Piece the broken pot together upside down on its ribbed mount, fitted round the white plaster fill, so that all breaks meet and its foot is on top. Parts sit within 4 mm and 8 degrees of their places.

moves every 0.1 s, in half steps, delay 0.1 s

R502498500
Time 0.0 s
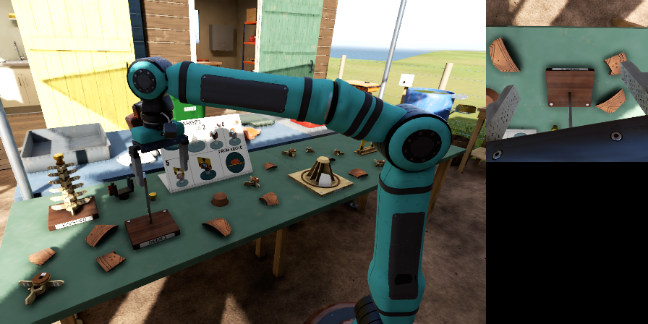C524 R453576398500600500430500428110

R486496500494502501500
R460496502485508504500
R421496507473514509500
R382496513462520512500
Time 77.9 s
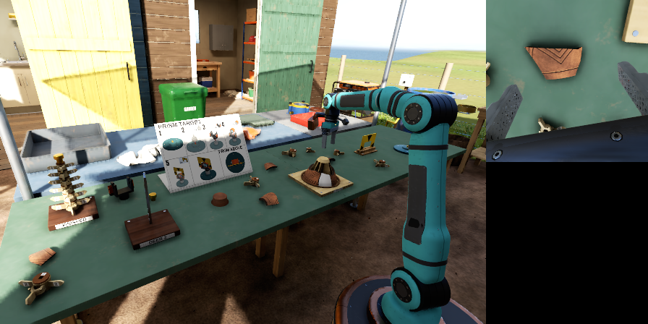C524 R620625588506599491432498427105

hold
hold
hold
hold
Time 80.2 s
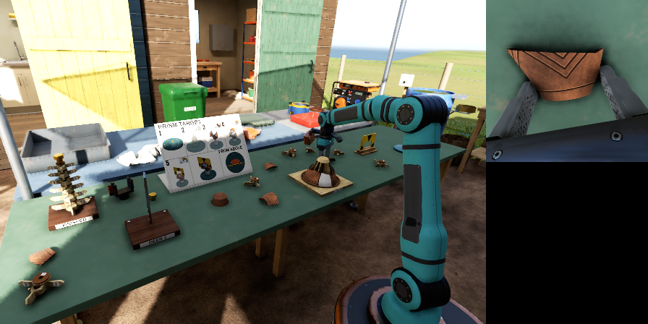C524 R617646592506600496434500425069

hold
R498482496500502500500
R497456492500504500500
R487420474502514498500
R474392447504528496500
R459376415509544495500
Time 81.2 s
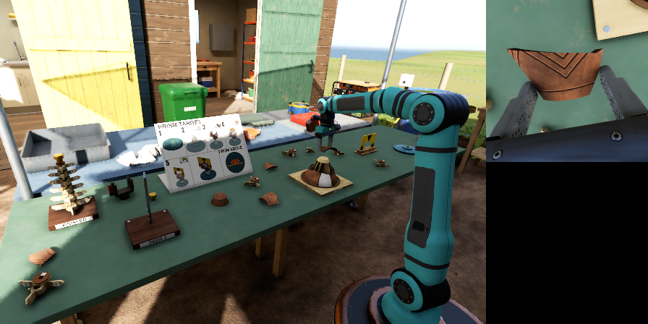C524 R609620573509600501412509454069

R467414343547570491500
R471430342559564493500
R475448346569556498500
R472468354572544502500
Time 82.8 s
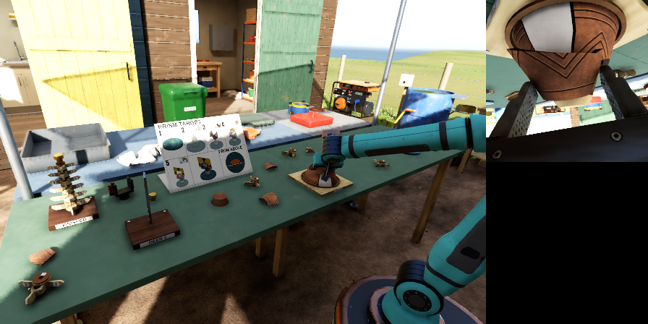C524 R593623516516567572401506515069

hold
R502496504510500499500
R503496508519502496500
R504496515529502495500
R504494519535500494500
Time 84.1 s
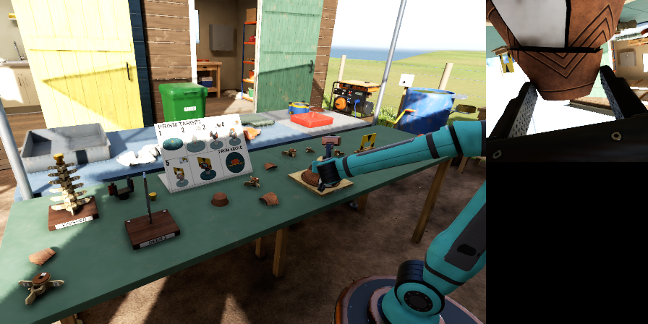C524 R594622525519530594402507518069

R503502506
R502502504
hold
R502500500500500500510
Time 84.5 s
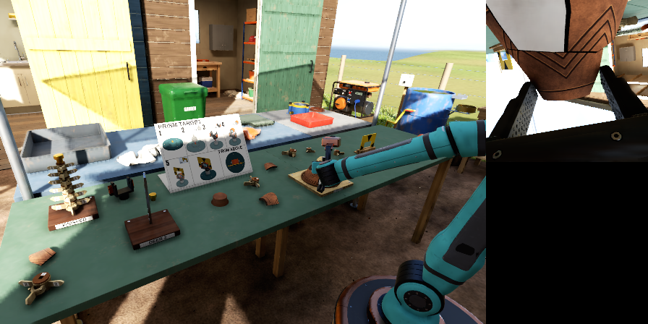C524 R594622526519528594402507518069

hold
hold
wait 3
R498474496
R493450493496502498500
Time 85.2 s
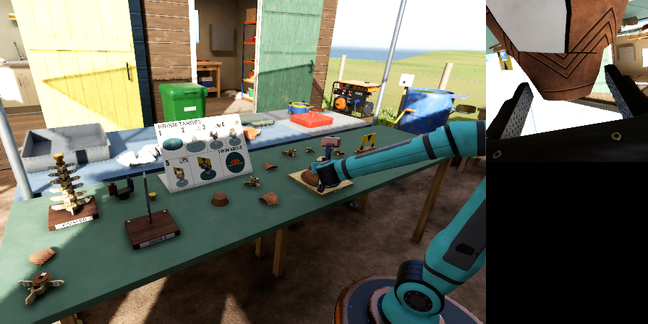C524 R594622526520528594402507518079

R470428503481508492500
R446426518461514486520
R414450545438516479500
R394482565418514477500
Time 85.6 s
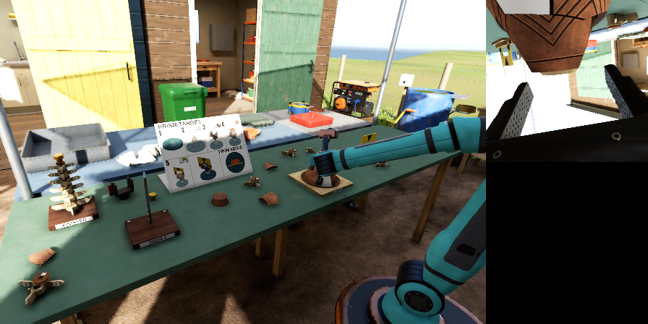C524 R589612527526538589403514522096

R382512579405508481500
R378528587399500489500
R377536589399492501500
R377536591400484511500
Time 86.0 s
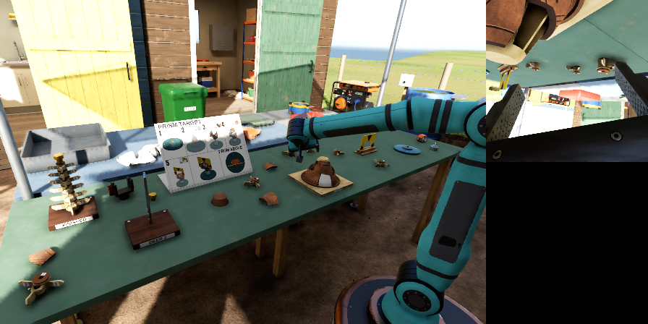C524 R571614540536574558407534514099

R379534595403476521500
R383532596408468530500
R393532591415464539500
R411534579427464540500
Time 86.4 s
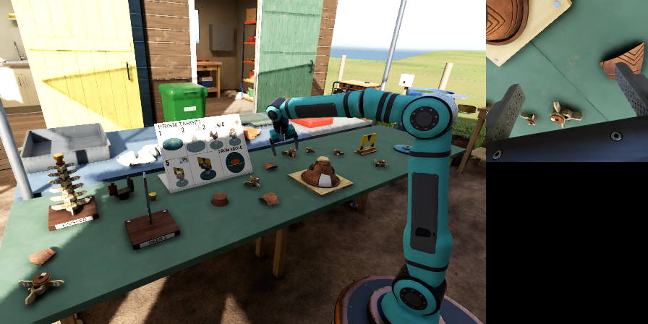C524 R551620555522596514404524485099

R440540552448474532500
R467544524471484521500
R487534505
hold
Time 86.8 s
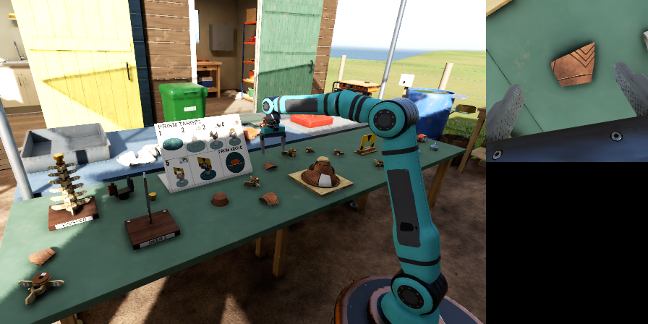C524 R541626563506599488406502467099

hold
R500500498500500500500
hold
hold
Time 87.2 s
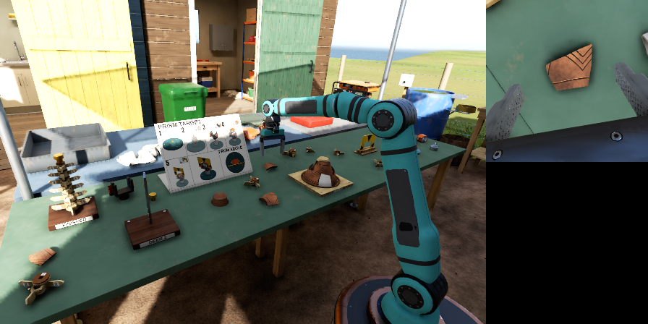C524 R541628563505599487406500467099

R497512508500506500500
R496528518502512502500
R495550524502516502500
R495564524502518500500
R498568514502514500500
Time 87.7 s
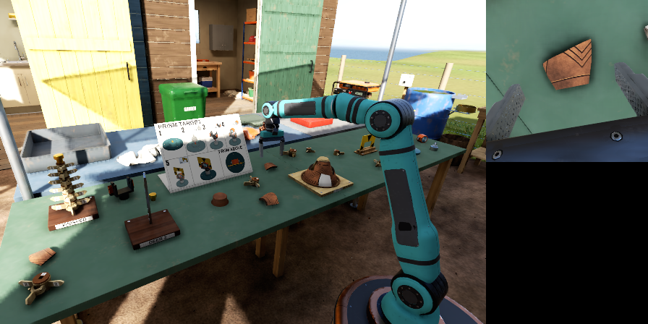C524 R540633566503599487404500472099

R500568504
R502556496
R500542496
R500524496
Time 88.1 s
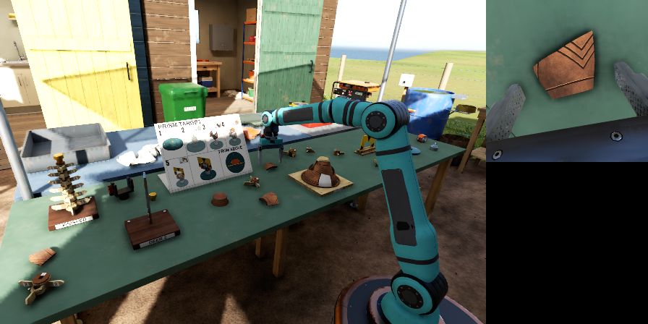C524 R540644567503599488403500477099

hold
hold
hold
R502498498500500500460
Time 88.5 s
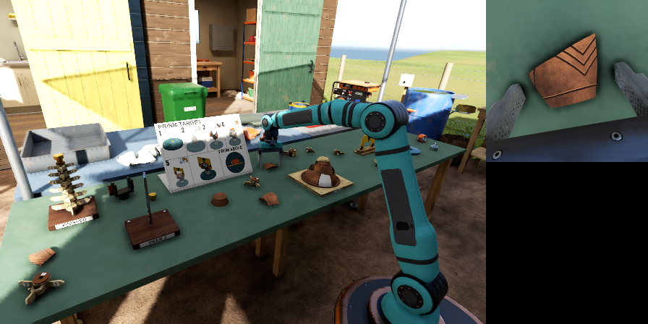C524 R540646567503599488403500477099

R502498498500500500460
R502498498500500500460
R500496498500500500478
hold
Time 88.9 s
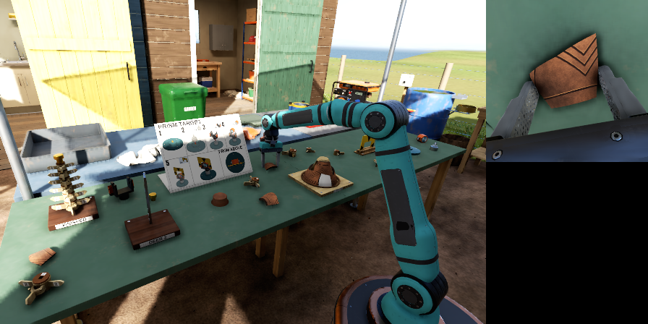C524 R540646567503599488403500477066

hold
R500494498
R502472496
R507444493500496502500
R526412481497486506500
R550390467495474509500
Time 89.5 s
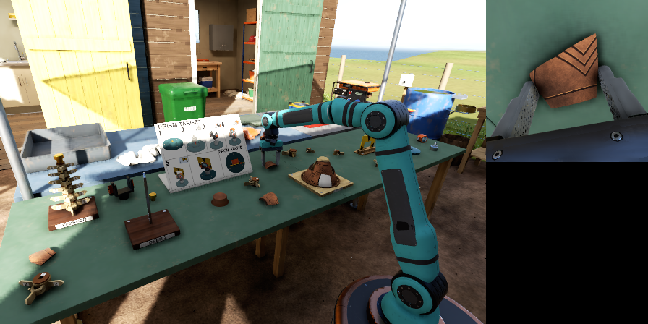C524 R540642566503599487403500476066

R580384453492462515500
R601386443493454523500
R618398439494448532500
R630408436496446536500
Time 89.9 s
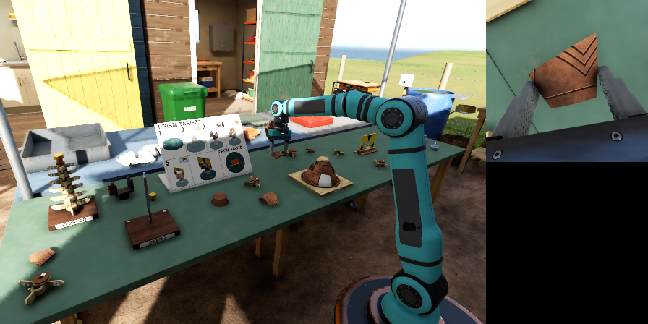C524 R553624560496599484410490457066

R636422437501446542500
R640434435505446547500
R642446433512448552500
R642456433520450557500
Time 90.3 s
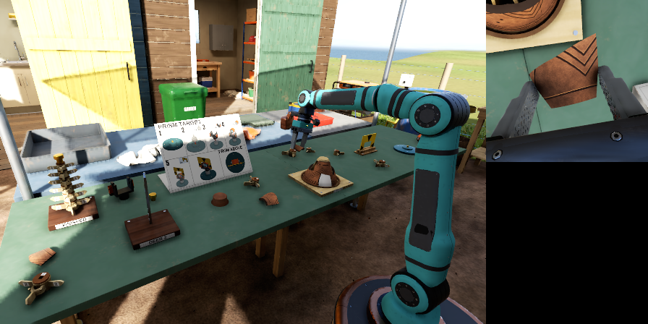C524 R575612550478596480432471432066

R643470431532454560500
R643484431541460561500
R638502433552466560500
R632520436558472555500
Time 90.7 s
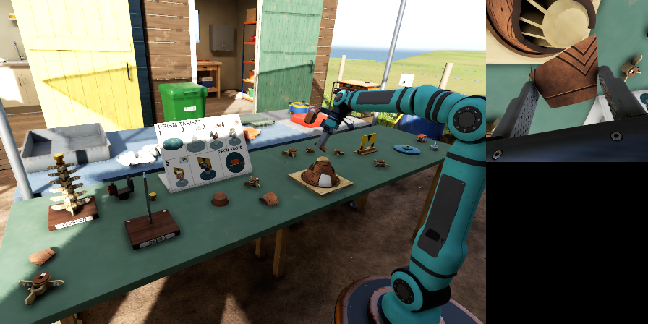C524 R598608539451586487463466413066

R613546442561480547500
R588566449558488539500
R544570465543496527500
R504558480
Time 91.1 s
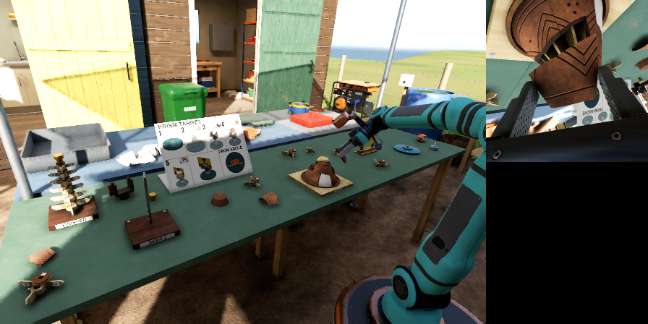C524 R615615530429570506480489403066

R485536492511500505500
hold
R494504497
hold
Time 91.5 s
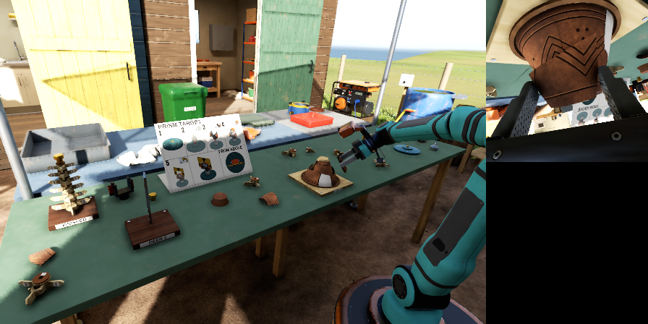C524 R614621529426567512480495402066

hold
R494498499501500508500
R486500500502498516500
R478500502503498527500
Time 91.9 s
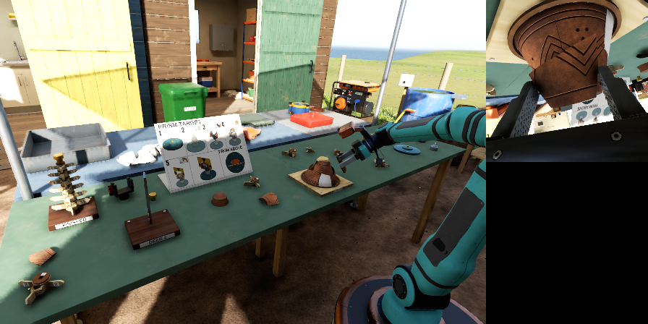C524 R613621529424564512480495402066

R472500503504498533500
R468502502504500535500
R468502502504500533500
R470504501503500527500
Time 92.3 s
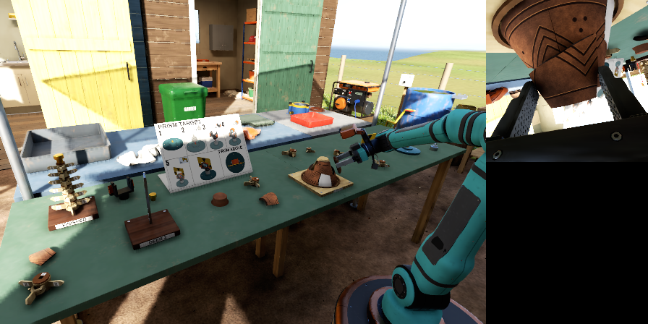C524 R608622530414549513482494402066

R472504501502500518500
R478502500501500512500
R486502498
R492502499
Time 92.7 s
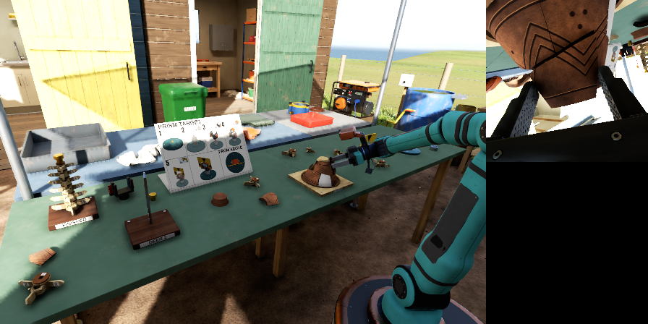C524 R604623530410542513483493402066

R496502500
hold
R500500498500500500510
hold
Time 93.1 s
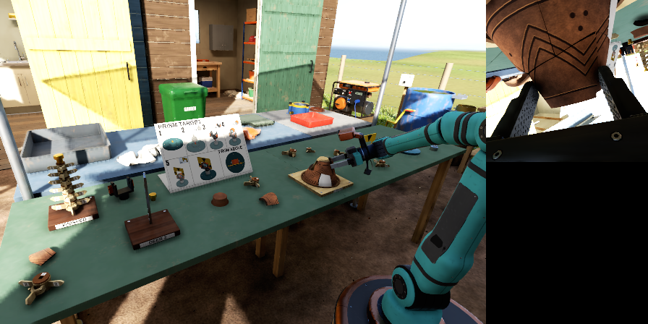C524 R604623530410541513483493402066

hold
R500498498
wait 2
R521482494
R538466488503496494500
R540450468509488473500
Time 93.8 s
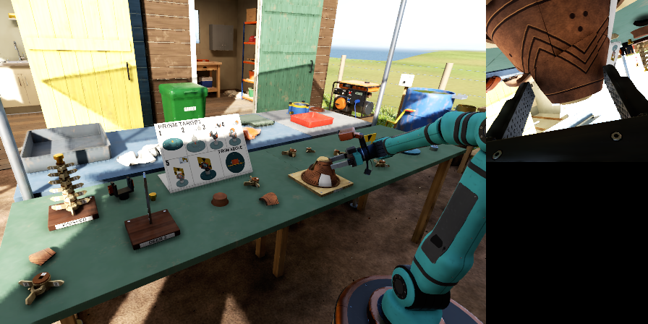C524 R605623530410542513483493402076

R528442451518480448500
R512436443528478427500
R504436450537478422500
R500440466540484432500
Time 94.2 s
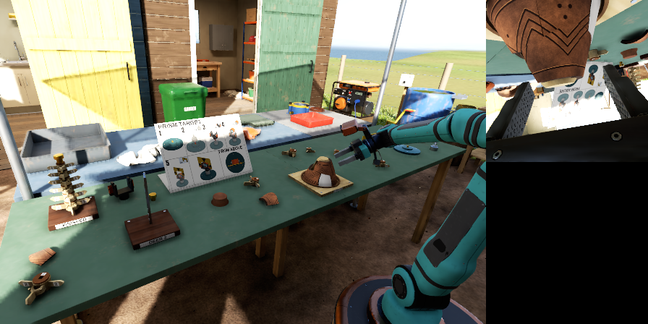C524 R609614523424564510493506400076

R502446480534488447500
R503462490524494468500
R503476494
hold
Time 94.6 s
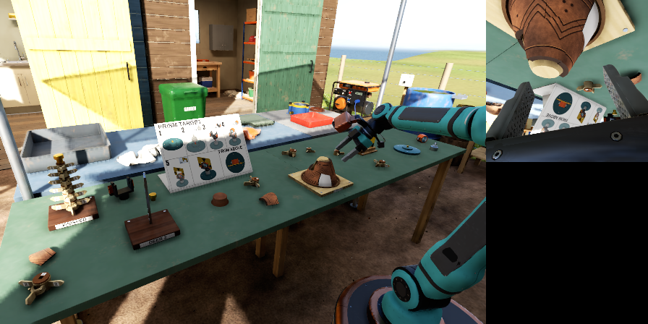C524 R609606520443580518504525403076

hold
hold
hold
B501502500
B504509500
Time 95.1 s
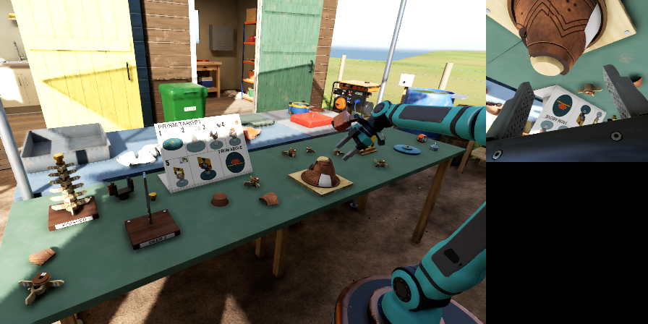C524 R609606520444581519504526403076

B508519500
B512530500
B515540500
B518548500
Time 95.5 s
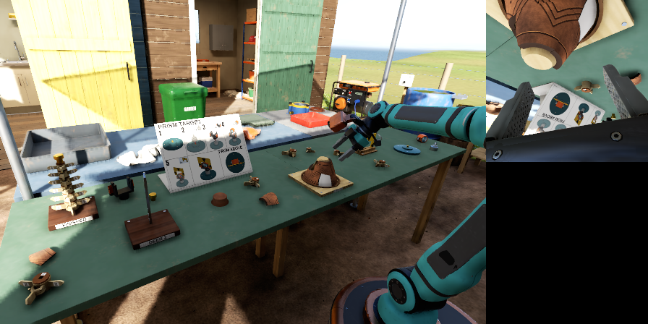C524 R600606516444581519504526403076

B521554499
B524559499
B525563500
B526565500
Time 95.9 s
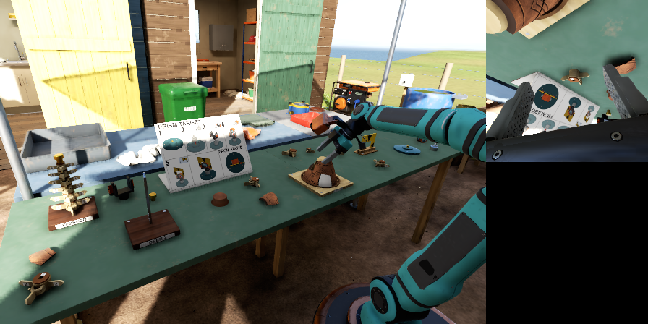C524 R578606506444581519504526403076

B526565500
B525564500
B523561500
B522555500
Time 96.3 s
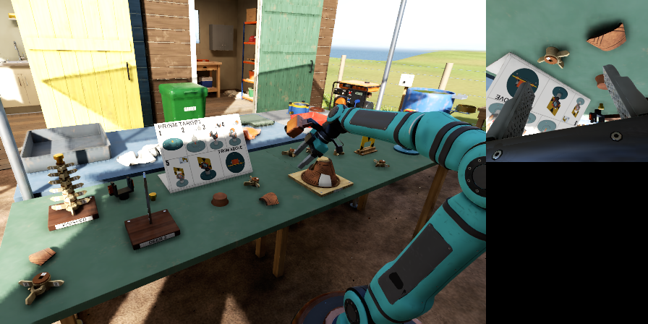C524 R551606494444581519504526403076

B520548500
B516541500
B512532499
B508522500
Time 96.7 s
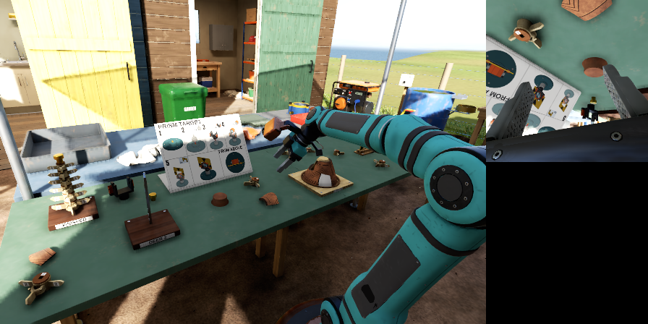C524 R532606485444581519504526403076

B505511500
hold
hold
hold
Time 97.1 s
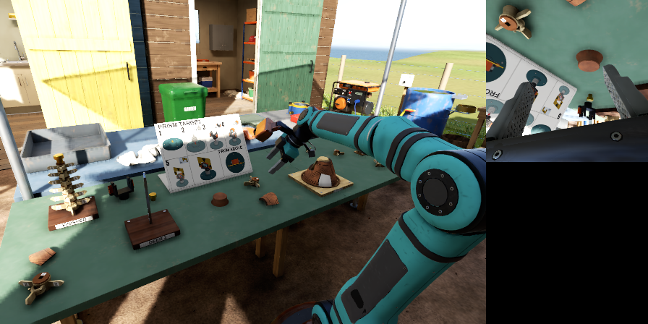C524 R528606484444581519504526403076

hold
R500494498500500500523
R500476498
R500458498500498496500
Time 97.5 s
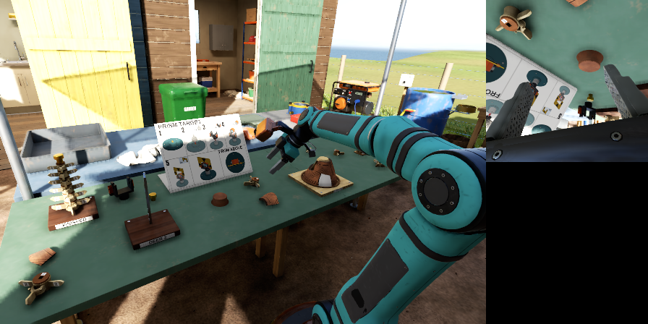C524 R528605484444581519504526403098

R500462496498490484500
R501484492494480465500
R505528491492470445500
R509564491494464431500
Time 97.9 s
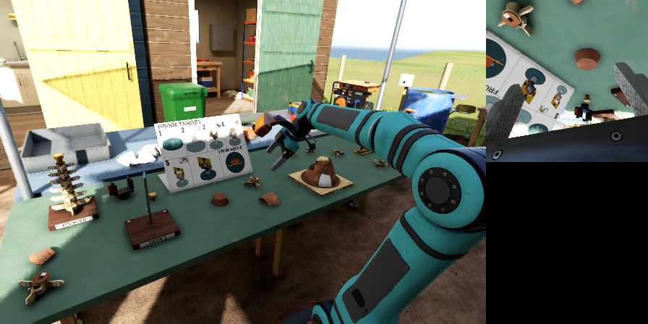C524 R528601483452587515513523404099

R512584497495460423500
R516588502499458421500
R517584510500460430500
R517578514503466440500
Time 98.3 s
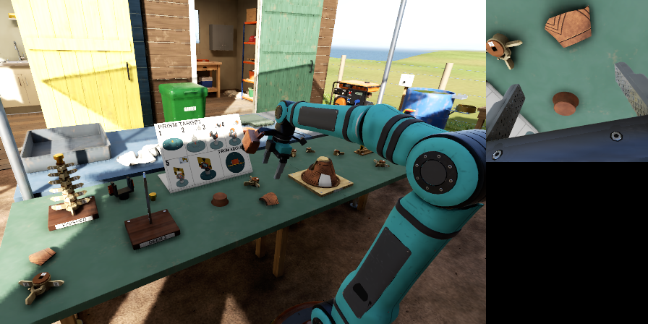C524 R530614483490599506541510409099

R513570511502478460500
R509560507502488478500
R506538503
hold
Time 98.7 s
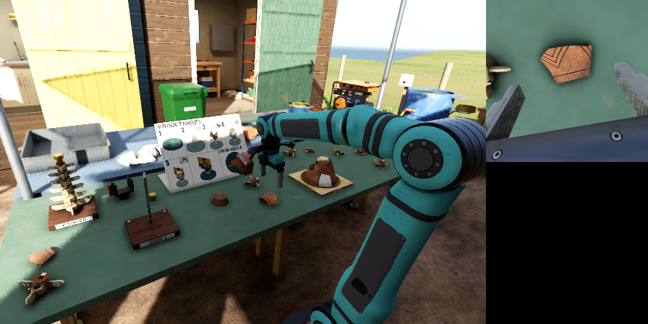C524 R532626485511599507553500415099

R502506500
R502500498500500500500
hold
hold
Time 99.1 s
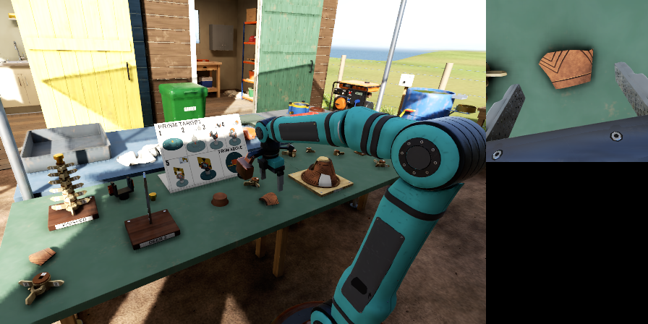C524 R532627485512599508553500415099

R491512493500500502500
R479528488498500502500
R470550481498500504500
R470564481498500504500
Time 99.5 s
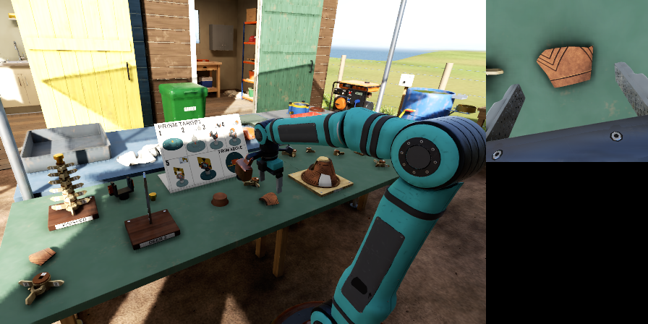C524 R530631484511599507553500415099

R480572484498500504500
R491570491
R498560498
R502546500
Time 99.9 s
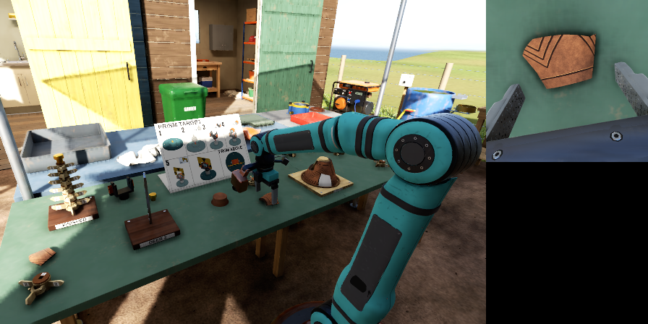C524 R527643482510599506553500415099

R502528500
R502512498
hold
hold
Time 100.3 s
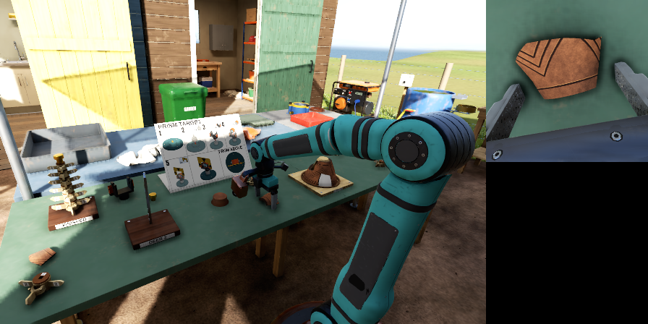C524 R527646482510599506553500415099

hold
hold
R502498498500500500460
R502498498500500500460
R500498498500500500468
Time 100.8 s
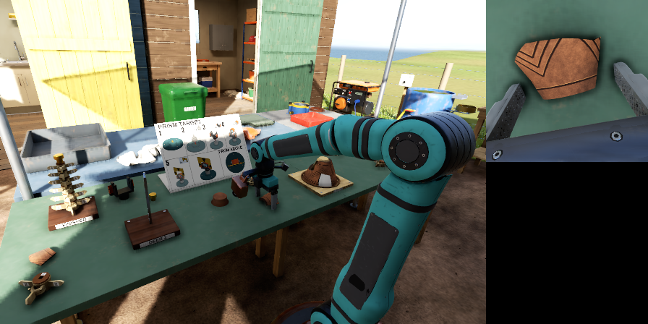C524 R528646482510599506553500415076

hold
R500498500
hold
R502482500500502500500
R502456502500506500500
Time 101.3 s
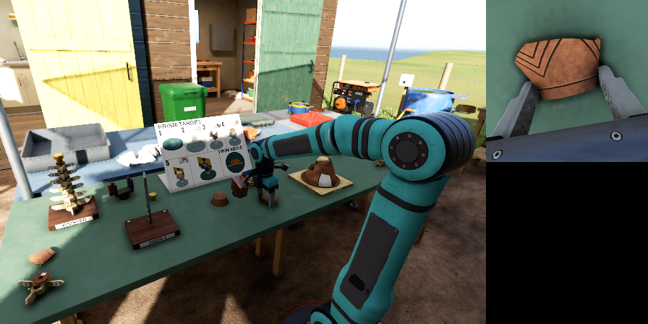C524 R528646482510599505553499415066

R509434513502524498500
R517426528505552494500
R528434541507578489500
R534446552512596485500
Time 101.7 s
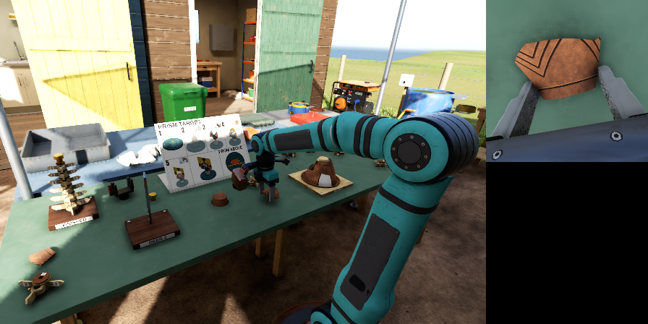C524 R529637485512599505538500408066

R538458557514604483500
R540468557518608482500
R542474557520608482500
R542476557524608481500
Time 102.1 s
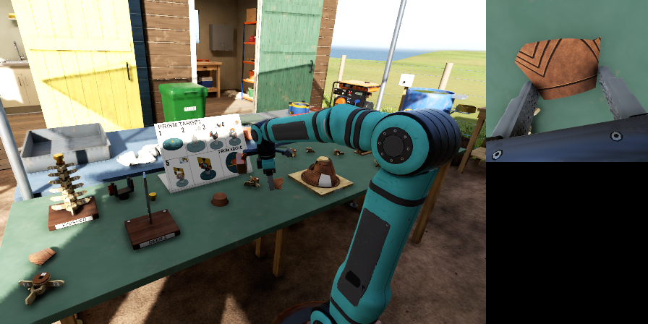C524 R535631494523597502482506402066

R544478555527606479500
R544478555529606479500
R544480555533604477500
R544480555535604478500
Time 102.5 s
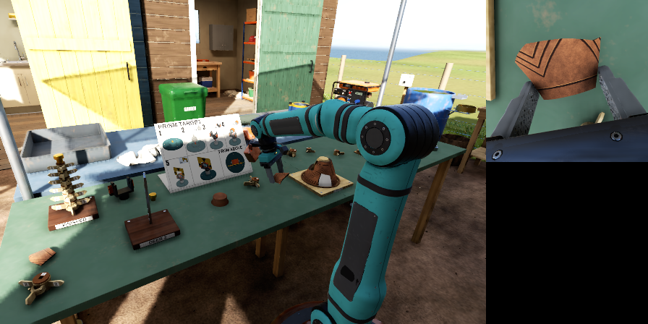C524 R542627503533594499432523431066

R544480553537602476500
R544480553539602474500
R547480551541600472500
R547480551543600473500
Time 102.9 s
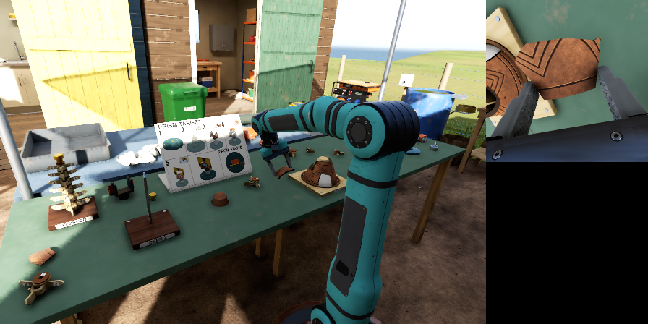C524 R549625512544590495411543485066

R549480550548598471500
R549482550549596471500
R549482550550594469500
R549482550552594468500
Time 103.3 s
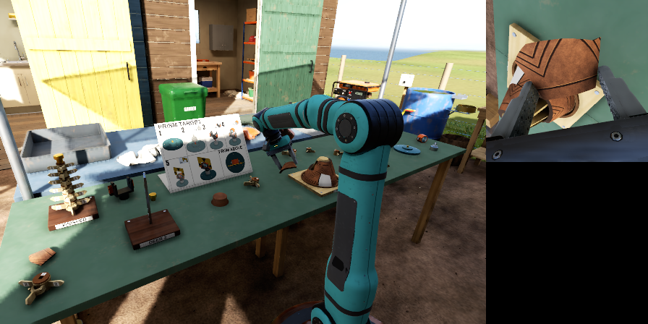C524 R556622521553584491426551544066

R549482548554592466500
R551482546556590466500
R551482544558588464500
R554484542561586462500
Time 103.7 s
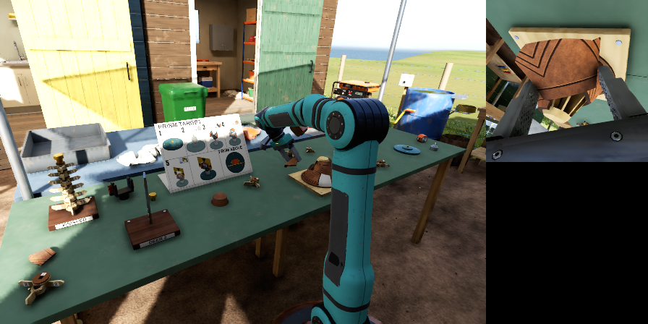C524 R564619529562577486470540586066

R558488541561582462500
R562494535558576464500
R564502523550562469500
R564512507535544478500
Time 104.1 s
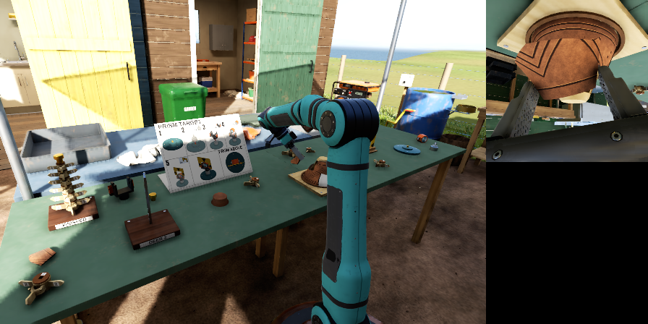C524 R574618536569570480518510598066

R551514496519524488500
R531508491509510495500
R515502494
hold
